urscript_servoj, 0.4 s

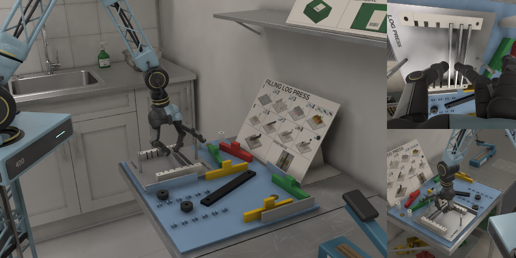R joints -49 31 -8 126 16 16 -12, 473 365 888, 10 9 -99, 78 61 14, 11, tips 0 -18 175, 30 115 165, 0 17 178, -30 115 164. Torso joints 523. Camera 896 -881 1489, -24 90 -37, 97 24 -4
servoj([-0.8502, 0.5422, -0.1481, 2.2014, 0.2829, 0.2736, -0.2093])
rq_move(236)
set_thumb([0.000, -0.018, 0.175])
set_index([0.030, 0.115, 0.165])
set_middle([0.000, 0.017, 0.178])
set_ring([-0.030, 0.115, 0.164])
set_torso([0.523])

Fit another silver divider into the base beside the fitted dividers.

servoj([-0.7985, 0.5600, -0.2208, 2.1123, 0.3106, 0.3557, -0.1650])
rq_move(234)
set_thumb([0.000, -0.019, 0.176])
set_index([0.030, 0.123, 0.158])
set_middle([0.000, 0.016, 0.178])
set_ring([-0.030, 0.124, 0.158])
